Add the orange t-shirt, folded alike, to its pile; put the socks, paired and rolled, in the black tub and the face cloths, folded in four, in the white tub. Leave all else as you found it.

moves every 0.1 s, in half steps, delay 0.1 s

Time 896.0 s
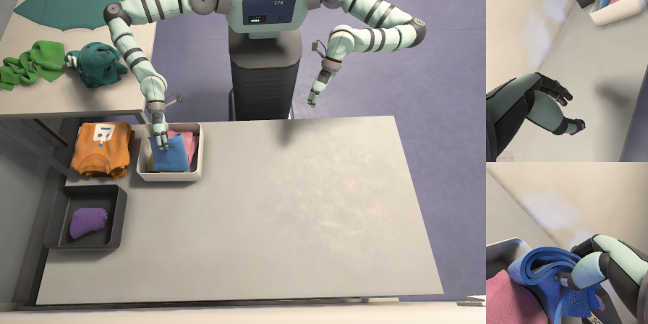C564 R428727379504590456508456410006t513530604i518548605m503548604e389677481 L559715416500600500548500588036t513485605i518436605m503437605e639687460

R499506522504500500500
R499506522504500500500
R499506522505500501500
R499506522507500500500
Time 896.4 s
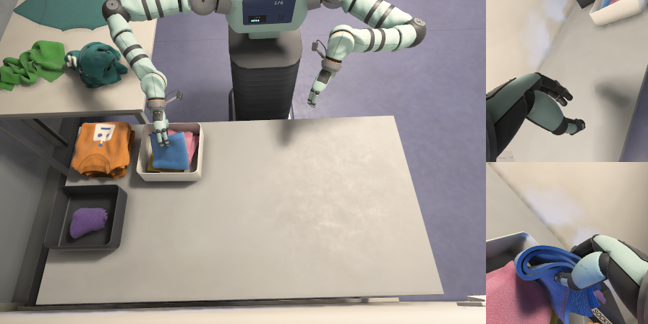C564 R428729383504591459508459409006t513529604i518548605m503548604e388676483 L559715416500600500548500588036t513485605i518436605m503437605e639687460

R499506522507500500500
R499506519507500500500t502519493
R499506519507500500500
R498506520507500500500
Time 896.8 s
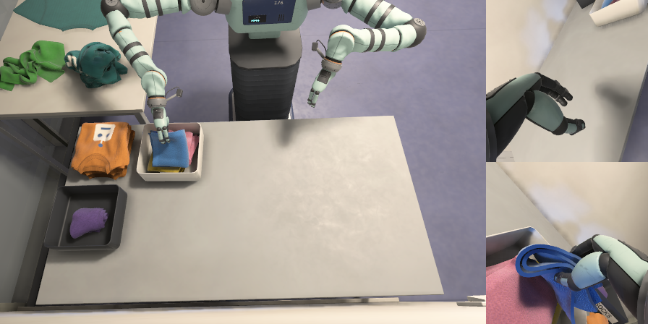C564 R428732387503593464508464407006t513529604i518548605m503548604e388673485 L559715416500600500548500588036t513485605i518436605m503437605e639687460

R497508518508500502500
R498506517507500500500
R500502512
hold
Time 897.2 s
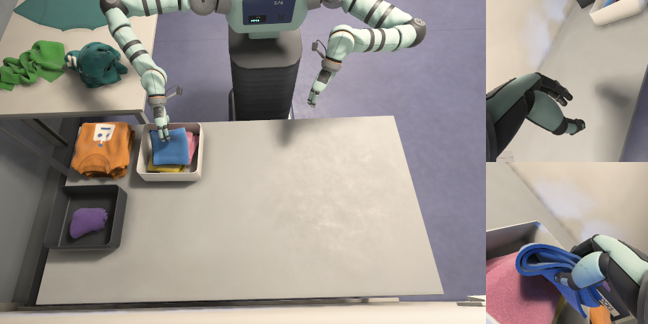C564 R427733391503595469508469405006t513529604i518548605m503548604e388671485 L559715416500600500548500588036t513485605i518436605m503437605e639687460

hold
hold
hold
R502504503
R503510505498500501500
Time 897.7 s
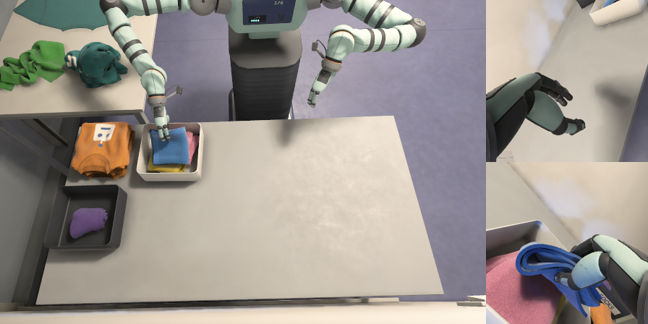C564 R427734391503595469508469405006t513529604i518548605m503548604e388672485 L559715416500600500548500588036t513485605i518436605m503437605e639687460

R504512507496500500500
R504512507
R503512505497500499500
R502512503496500500500e501510495
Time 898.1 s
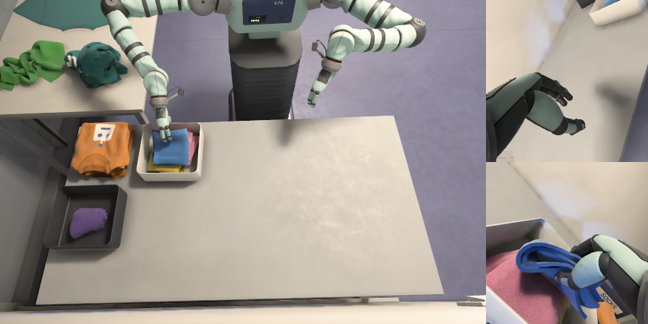C564 R428738392503594467508467406006t513529604i518548605m503548604e387675486 L559715416500600500548500588036t513485605i518436605m503437605e639687460

R503512501496500500500e500514496
R503512501496500500500
R503512501493500500500
R504510500493500500500
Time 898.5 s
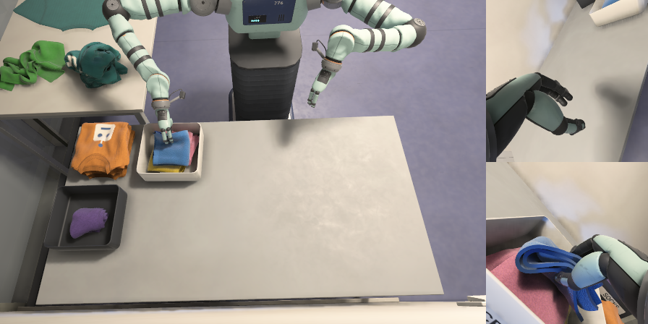C564 R428741391503593463508463408006t513530604i518548605m503548604e387678486 L559715416500600500548500588036t513485605i518436605m503437605e639687460

R503510498495500499500
R503508498495500499500
R504504500496500500500
R503500501
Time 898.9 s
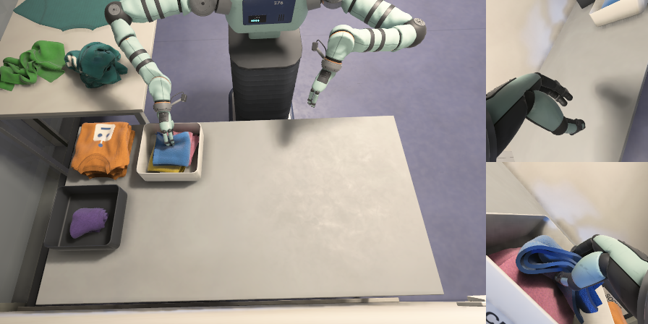C564 R429743391504591459508459409006t513530604i518548605m503548604e387682486 L559715416500600500548500588036t513485605i518436605m503437605e639687460

hold
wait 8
R502496499t502518493
R501494495t501512496i499493498m500498499
R501494495498500501500t500500499i499502500m500504500
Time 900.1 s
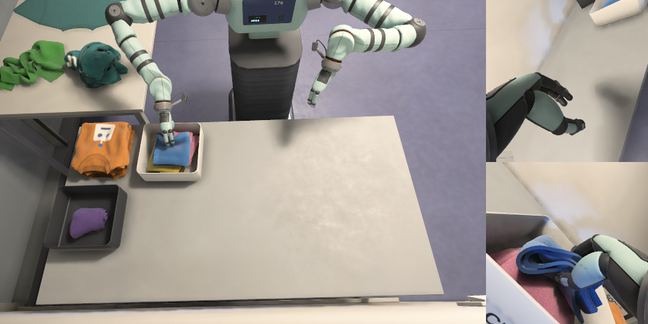C564 R429743390503591459508459409006t513530604i518548605m503548604e387683486 L559715416500600500548500588036t513485605i518436605m503437605e639687460

R502494496t500497500i500503500m500504501
R502494496497500499500t500491500i500510500m500510501
R502494496t500496500i500505500m500505501
R502494496t500491500i500509500m500507500
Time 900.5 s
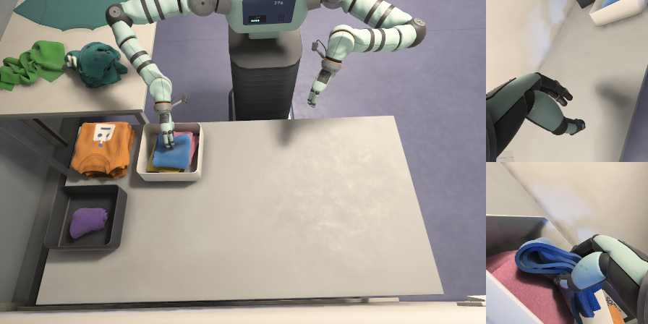C564 R429743388503591458508458410018t513524604i518554605m503555605e388684485 L559715416500600500548500588036t513485605i518436605m503437605e639687460

R502494496t500497500i500502500m500501500
R501494495t500493500i500506500m500506500
R501492495t500499500i500501500m500502500
Rt500494500i500507500m500507500
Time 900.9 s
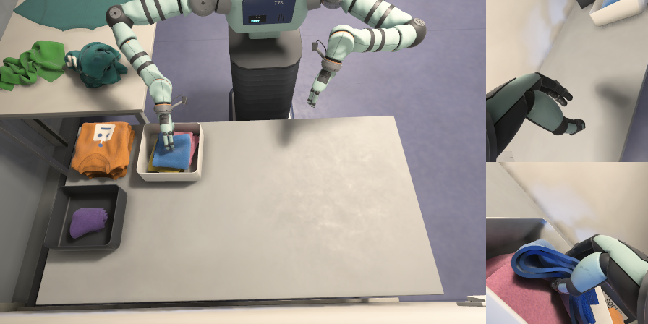C564 R429742387504591458508458410030t513518604i518560605m503560606e388684484 L559715416500600500548500588036t513485605i518436605m503437605e639687460

R500496500t500492500i500509500m500509500
R499496503503500501500t500492500
R500494507
R501494513503500501500
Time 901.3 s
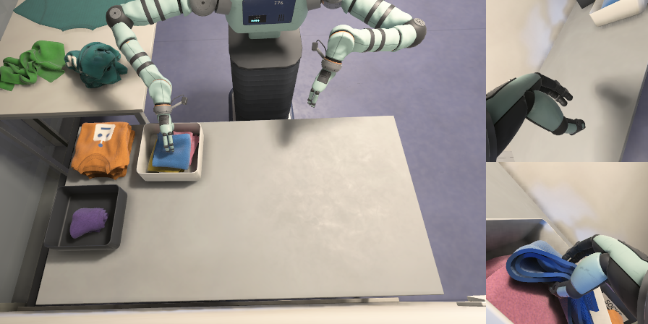C564 R429742387503591459508459409046t513510605i518569605m503569606e388683484 L559715416500600500548500588036t513485605i518436605m503437605e639687460

R501496518504500500500
R500496521504500500500
R499494522504500500500
R500496516
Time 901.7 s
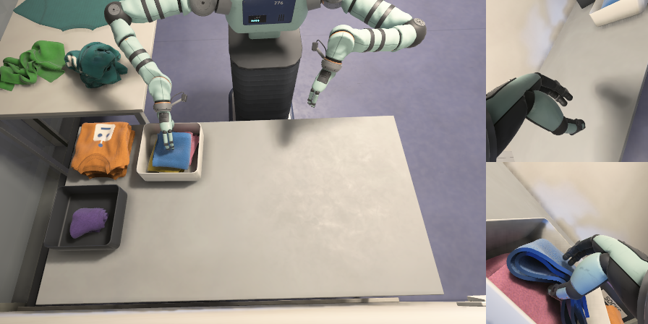C564 R429741390503592462508461408048t513509604i518570605m503570606e387679485 L559715416500600500548500588036t513485605i518436605m503437605e639687460

hold
hold
hold
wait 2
R499496503
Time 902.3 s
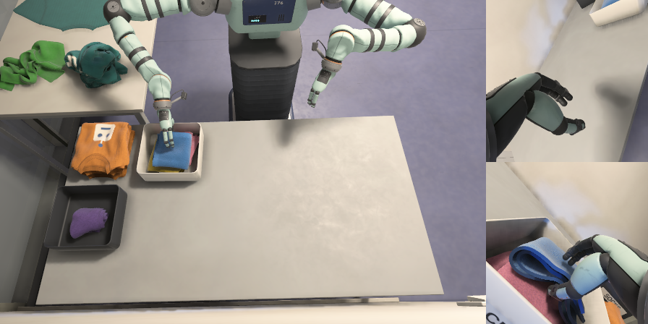C564 R429741392503593463508462408048t513509604i518570605m503570606e387679486 L559715416500600500548500588036t513485605i518436605m503437605e639687460

hold
R499496503
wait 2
R501496509504500502500
R500494516508500502500
R500490516510500501500
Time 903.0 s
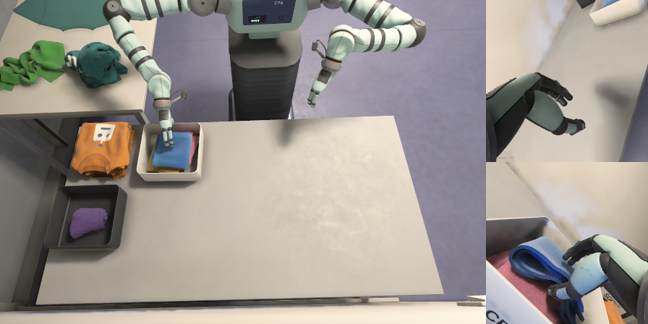C564 R429741393503593464508464407048t513509604i518570605m503570606e387677486 L559715416500600500548500588036t513485605i518436605m503437605e639687460

R499490514509500499500
R500486512510500501500
R500482512510500501500
R501478511512500500500
